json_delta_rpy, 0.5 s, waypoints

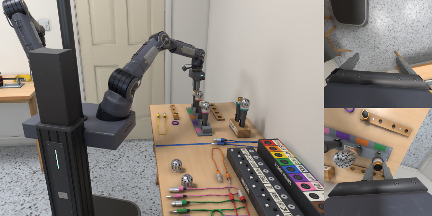R 592 -468 153, 0 0 -100, 75 66 0, 25. L 337 427 287, 0 0 -100, 0 100 0, 110. Base. Camera -1109 -692 734, 89 23 -38, 25 -97 0

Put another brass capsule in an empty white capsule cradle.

{"right": {"position": {"x": 0.1, "y": -0.4, "z": -0.8}, "rotation": {"roll": 0.0, "pitch": 0.1, "yaw": 0.5}, "grip": 0.38}, "left": {"position": {"x": 0.1, "y": 0.0, "z": 0.0}}, "base": {"forward": 0.2, "left": 0.1, "turn_left": 0.0}}
